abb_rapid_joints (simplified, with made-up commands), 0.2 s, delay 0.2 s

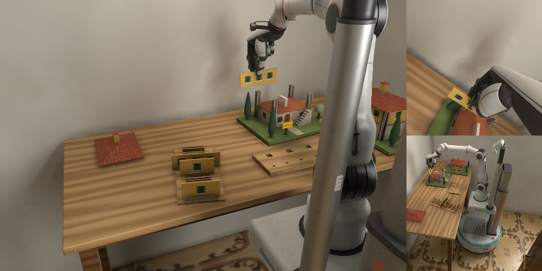R joints 13 5 94 -1 49 -32, 680 -91 237, 6 -2 -100, 100 0 6, 0, tips 21 56 176, 33 77 178, 9 77 177, -14 60 80, -31 59 72. Torso joints 374. Base. Camera -460 531 621, 84 -29 -46, -34 -94 -3
MoveAbsJ [12.9,5.1,93.7,-1.4,48.6,-31.6], v10, fine, tool0;
g_MoveTo 0.0;
Set_thumb [21.1,56.0,176.2];
Set_index [33.2,77.3,178.2];
Set_middle [8.5,77.4,177.4];
Set_ring [-14.4,60.3,79.6];
Set_little [-31.3,59.5,72.0];
Set_torso [374.2];
Set_base [0.0,0.0,0.0];

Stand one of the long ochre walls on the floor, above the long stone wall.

MoveAbsJ [22.0,15.7,79.3,4.6,57.0,-49.3], v300, fine, tool0;
g_MoveTo 0.5;
Set_thumb [22.4,70.1,171.3];
Set_index [31.8,70.3,175.7];
Set_middle [8.1,71.1,174.3];
Set_ring [-14.7,60.6,79.5];
Set_little [-30.8,59.5,71.8];
Set_base [0.1,0.0,0.0];
